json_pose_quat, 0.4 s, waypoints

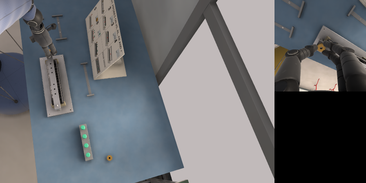R 528 -110 964, 0 0 -100, 70 -71 0, 13, tips 0 -19 176, 15 18 177, -15 16 177. Base. Camera 876 -682 2002, 13 36 -93, 99 6 16
{"arm": {"position": [0.528, -0.110, 0.964], "rotation": [0.000, -0.925, -0.380, 0.001], "gripper": 0.013, "thumb": [0.000, -0.019, 0.176], "index": [0.015, 0.018, 0.177], "middle": [-0.015, 0.016, 0.177]}, "base": [0.000, 0.000, 0.000]}

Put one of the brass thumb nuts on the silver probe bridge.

{"arm": {"position": [0.527, -0.110, 0.965], "rotation": [0.000, -1.000, -0.002, 0.002], "gripper": 0.000, "thumb": [0.000, 0.004, 0.165], "index": [0.015, -0.001, 0.169], "middle": [-0.015, -0.003, 0.170]}, "base": [0.000, 0.000, -0.001]}
